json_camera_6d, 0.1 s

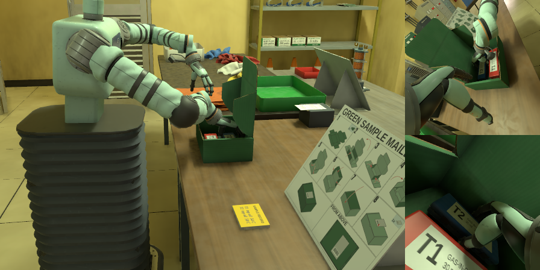R 108 29 1472, 14 92 37, 98 -17 5, 47, tips 13 8 105, 18 67 105, 4 67 106. L -9 -174 1583, 0 93 36, -70 -25 67, 81, tips 12 10 103, 18 -89 104, 4 -89 105. Base. Camera 564, 0 -94 -35
{"right": {"position": [0.108, 0.029, 1.472], "rotation": [-0.111, -0.356, 0.928, 0.985, -0.167, 0.054], "gripper": 0.047, "thumb": [0.013, 0.008, 0.105], "index": [0.018, 0.067, 0.105], "middle": [0.004, 0.067, 0.106]}, "left": {"position": [-0.009, -0.174, 1.583], "rotation": [-0.717, 0.251, -0.651, -0.697, -0.252, 0.671], "gripper": 0.081, "thumb": [0.012, 0.010, 0.103], "index": [0.018, -0.089, 0.104], "middle": [0.004, -0.089, 0.105]}, "base": [0.000, 0.000, 0.000]}

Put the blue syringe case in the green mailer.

{"right": {"position": [0.108, 0.029, 1.471], "rotation": [-0.112, -0.356, 0.928, 0.985, -0.167, 0.054], "gripper": 0.051, "thumb": [0.013, 0.006, 0.105], "index": [0.018, 0.070, 0.105], "middle": [0.004, 0.070, 0.106]}, "left": {"position": [-0.009, -0.174, 1.583], "rotation": [-0.717, 0.251, -0.650, -0.697, -0.253, 0.671], "gripper": 0.081, "thumb": [0.012, 0.010, 0.103], "index": [0.018, -0.089, 0.104], "middle": [0.004, -0.090, 0.105]}, "base": [0.000, 0.000, 0.000]}
